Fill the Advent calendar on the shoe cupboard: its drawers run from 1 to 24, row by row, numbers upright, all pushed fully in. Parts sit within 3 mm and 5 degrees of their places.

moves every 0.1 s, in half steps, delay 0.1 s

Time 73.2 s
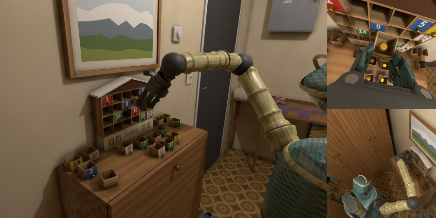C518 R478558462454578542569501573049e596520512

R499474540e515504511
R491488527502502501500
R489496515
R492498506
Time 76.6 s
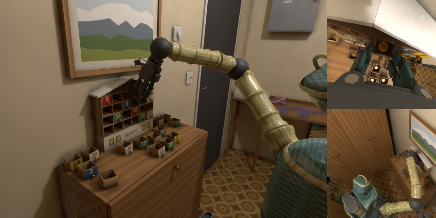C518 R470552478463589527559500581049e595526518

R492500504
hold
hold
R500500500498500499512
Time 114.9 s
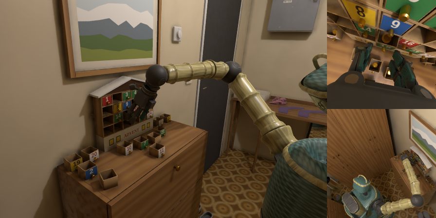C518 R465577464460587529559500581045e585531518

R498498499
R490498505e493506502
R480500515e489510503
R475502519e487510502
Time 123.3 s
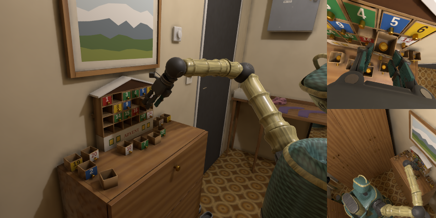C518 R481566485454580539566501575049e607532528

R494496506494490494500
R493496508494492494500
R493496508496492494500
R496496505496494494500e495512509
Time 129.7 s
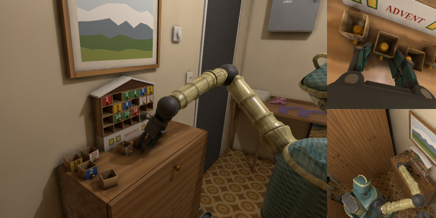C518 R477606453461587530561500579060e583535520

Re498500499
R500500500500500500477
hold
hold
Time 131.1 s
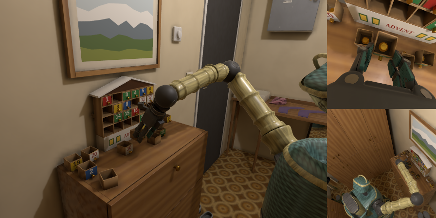C518 R473590450459585533563500578049e582529514

R445420450509508511500e463456427
R446428455509508511500e465464429
R447438461507508511500e468472437
R453450476506506508500e474480451
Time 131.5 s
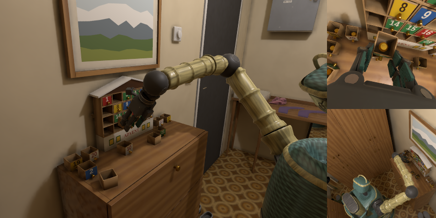C518 R462573439456580541568500574049e574520498

R460464489504502508500e479490468
R468482502503500505500
R479494508
R490498505
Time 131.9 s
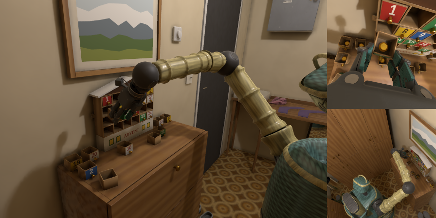C518 R453565436454577544570501572049e569517491

hold
hold
hold
hold
R497500503
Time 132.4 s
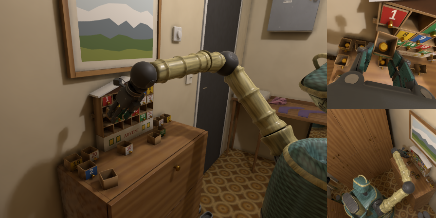C518 R452565437453577544570501572049e569517490

R494500506
R491500508
R491500508
R492500506
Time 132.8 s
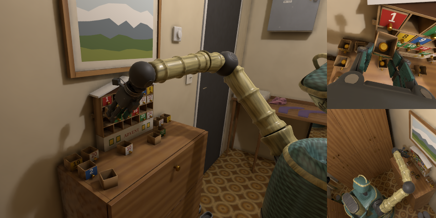C518 R450565438453577544570501572049e569517491

R492502504
R494504500
R494506498
R495508496
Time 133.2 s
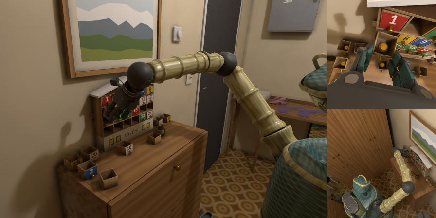C518 R449566439453577544570501572049e568518490

R495506496498500499500
R494502500497496497500e493512508
R494498504496492494500e495514515
R494498506494492494500
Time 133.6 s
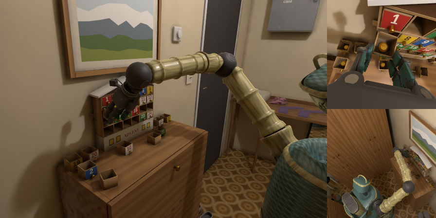C518 R448566439454578543569501572049e567519490

R494496504494490492500
R494496506494490492500
R493496508494492494500
R493496508496492494500
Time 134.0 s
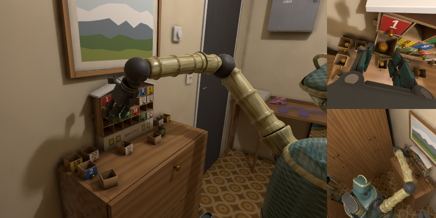C518 R447565441457582537565500576049e567521493

R494496506496492494500
R494496506496492494500
R495494509496492494500
R496494507496494494500
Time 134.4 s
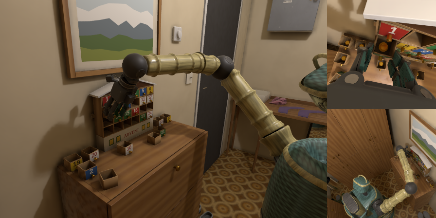C518 R446564443459585532561500579049e566523495

R494496506
R491498508
R492498506
R492498506e494510504
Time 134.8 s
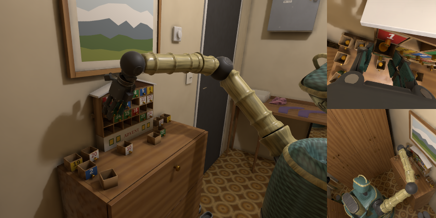C518 R444564445460587530560500580049e566524496

Re494508504
hold
hold
hold
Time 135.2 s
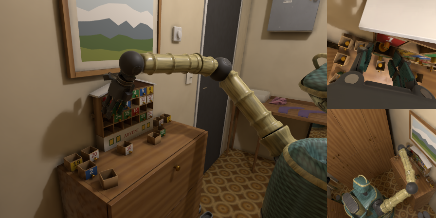C518 R444564445460587530560500580049e565525496

R500500500500500500512
hold
hold
hold
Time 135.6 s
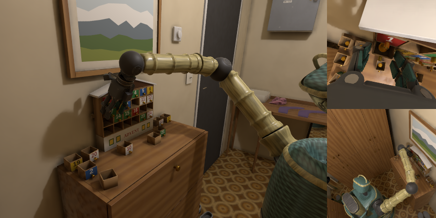C518 R444564445460587530560500580061e565525497

R503500499
R515504488
R528506478
R528504478
R518502485499500502500
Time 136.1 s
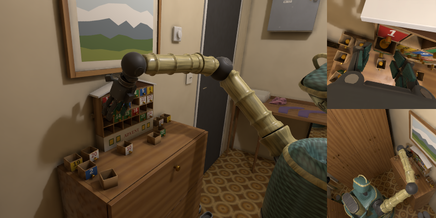C518 R447565443460587530560500580061e566524497

hold
hold
R501500498499500497468
hold
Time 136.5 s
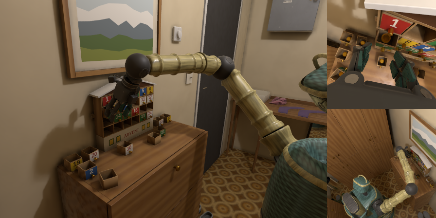C518 R449565441459586530560501580061e567523497

R500500500500500500500
hold
hold
R490500505
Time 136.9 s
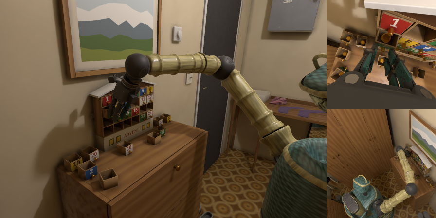C518 R449565441459587529560501580029e567523497

R479500514e489512503
R472500520e486514504
R474500521e489510503
R483498513
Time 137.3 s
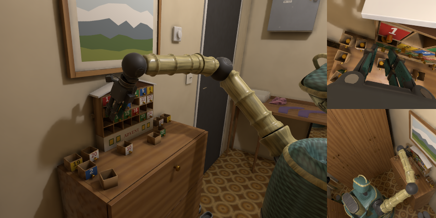C518 R445565444460587529560501580029e565525497

R492500506
hold
hold
R506500494
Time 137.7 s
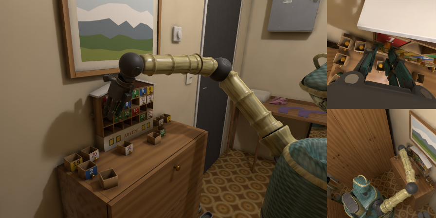C518 R443565446460587529560501580029e564525497

R520502485
R542514476500498500500e521496513
R561532470500496500533e527500521
R565558475500494500500e528506530
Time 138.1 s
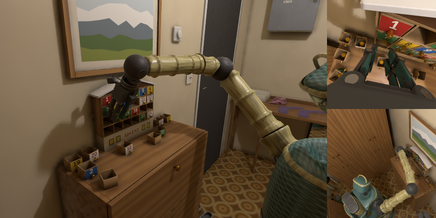C518 R449567442459587529559501581029e567524498

R565576482500494500500e526512536
R559580486501494498500e522514535
R552574490501494498500e517516531
R544560489499494497500e513514525
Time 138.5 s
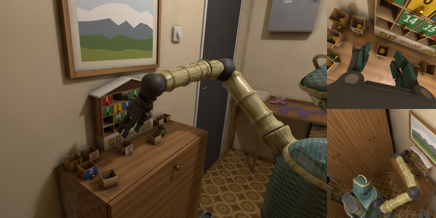C518 R462583438458586528555500583062e572526505

R534546494499496497500e511510518
R523532495e504508512
R514522496
R507510498
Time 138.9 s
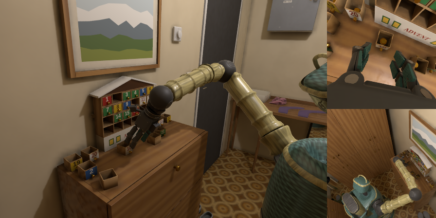C518 R469592437457586527553500585062e574529509

R503502499500498500500
hold
hold
R495512503
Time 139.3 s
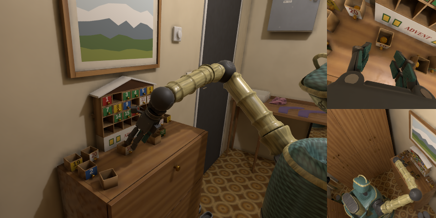C518 R470593437457586526552500585062e575529510

R490526505
R482540509500502500500
R477546511e478522503
R475540513e477524505
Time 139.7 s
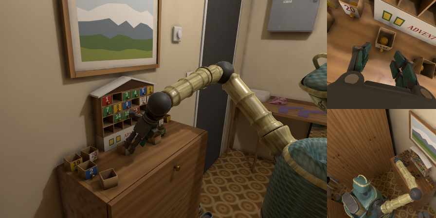C518 R467599438458587527553500585062e573530510

R474528515e484518503
R482514511e489510501
R487506506
R495502503500500500500
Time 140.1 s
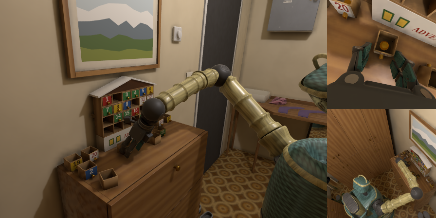C518 R462605441458587527553500585062e569534510

hold
R500498500
R500498500500500500475
hold
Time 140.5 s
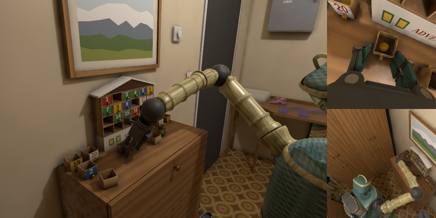C518 R461605442458587527553500585062e569535510

hold
hold
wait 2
R500490500
R500476500
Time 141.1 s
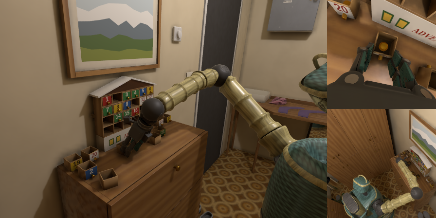C518 R462605442458587527553500585049e569535510

R504456506501502503500e515488499
R510440514501504503500e527482503
R522428528503506505500e540478507
R531424540504510506500e551476513
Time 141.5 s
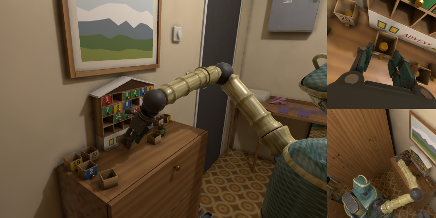C518 R463594444457586528555500584049e572532510

R539426549506512508500e558476515
R541430556508514509500e562478516
R542436556508514509500e562482516
R541438556508514509500e560486516
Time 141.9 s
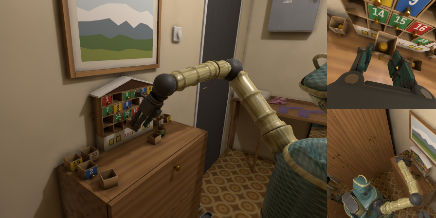C518 R471579455454582535562501578049e585527514

R534442551506512506500e551488513
R524450548506510506500e540492511
R511464542505510504500e527496509
R501476534503506503500
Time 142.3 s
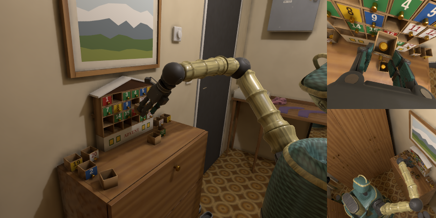C518 R478568466453578542568501573049e596525518

R492486523
R489494513502502501500
hold
R497500501
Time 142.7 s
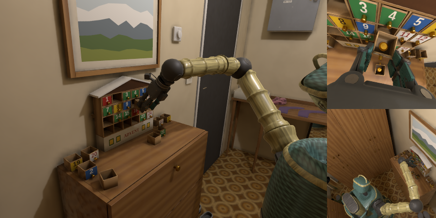C518 R476565471454577544570501571049e598525519

hold
hold
hold
R497500503
R494498506
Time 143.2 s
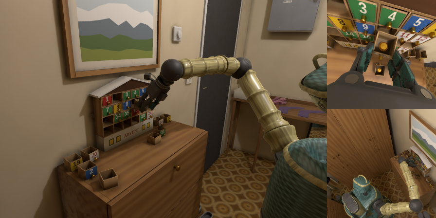C518 R476565471454577544570501571049e598525519

R491500508500498500500
R492500506
R492502504
R494504498
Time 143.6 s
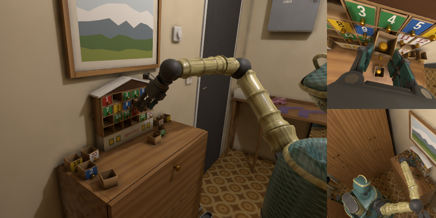C518 R475565473453577544569501572049e598525519

R494508494
R494508494
R494504498498498499500
R495500503495494496500
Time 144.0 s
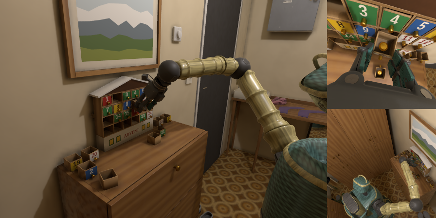C518 R474566472453577544570501572049e596525518

R494498506494492494500
R493498508494492492500
R493498508494492492500
R493498508494492492500e496516511
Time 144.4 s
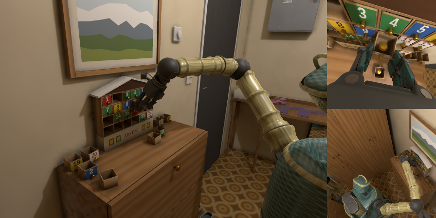C518 R473565473455580540567501574049e597527520

R493496508494492494500
R493496508494492494500
R493496508496492494500
R493496508496494494500
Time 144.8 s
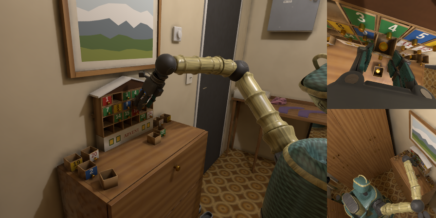C518 R472564475457584534563501578049e596529521

R495496509496494494500
R496496507496494494500
R493496508
R492498506
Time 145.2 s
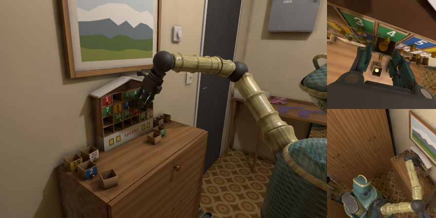C518 R471564477459586529559500581049e596530522

R492498506
R492498506
R494500504
hold
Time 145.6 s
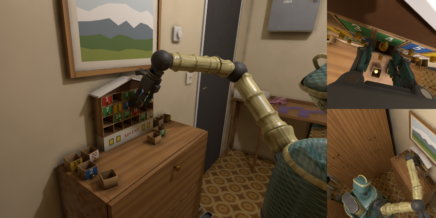C518 R469563479459587529559500581049e595531522

hold
R500500500500500500512
hold
hold
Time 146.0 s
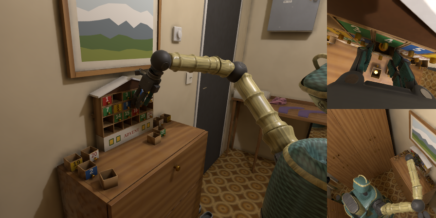C518 R469563479459587529559501581050e595531522

hold
hold
R509502491
R525508477e509500505
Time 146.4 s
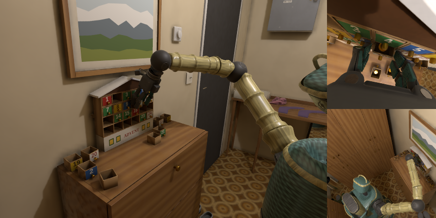C518 R469563479459587529559501581061e595531522

R527508475500502500500e509500505
R518506483
R509502492
R503500497
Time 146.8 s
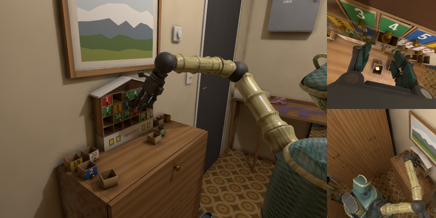C518 R473565475459587529559501580061e596530523

hold
R500500500500500500468
hold
hold
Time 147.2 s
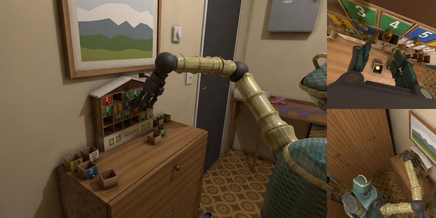C518 R474565475460587529559501580061e597530523

hold
R496500501
R487500508
R479500514
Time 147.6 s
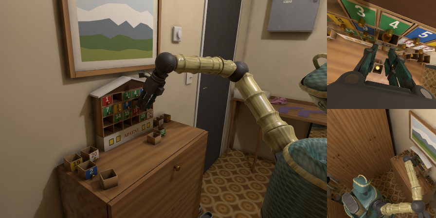C518 R474565475460587529559501580029e597530523

R475500519
R475500517
R484500509e489506501
R492498504e493506502
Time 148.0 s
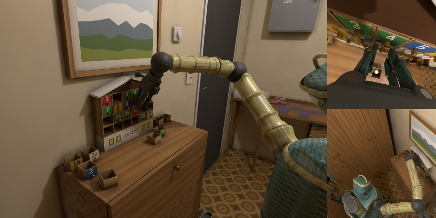C518 R469565479460587529560501580029e594531522

hold
hold
R506500496
R520502490
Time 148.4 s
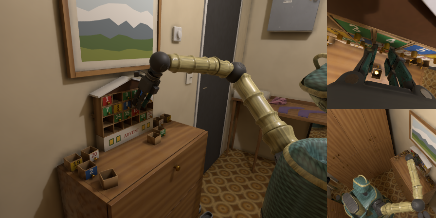C518 R468565479460587529560501580029e593531522

R544512496502498501500
R560522509502496501533e550520533
R565536540500496500500e561540550
R560546566498496499500e569554559
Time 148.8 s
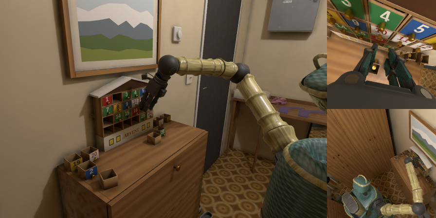C518 R478569480459586529558500581035e600533526

R556552578498494499500e572560557
R554550579501494498500e573562554
R554550577501494498500e570566549
R553550576501494498500e572568545
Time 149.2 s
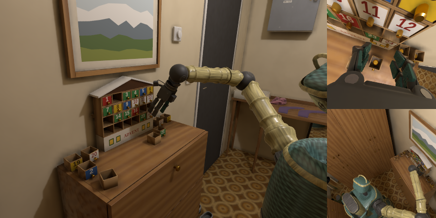C518 R490580497458586527555500584062e615545538

R549546573500496500500
R544540563500496500500
R536532550
R527526539501498498500
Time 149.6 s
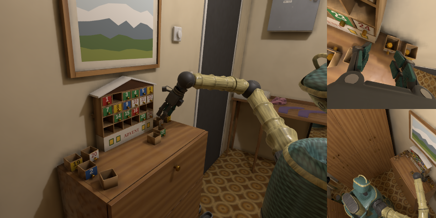C518 R500589512456586525551501586062e630559547

R518518527501498498500
R511510516
R506504506
R502500501
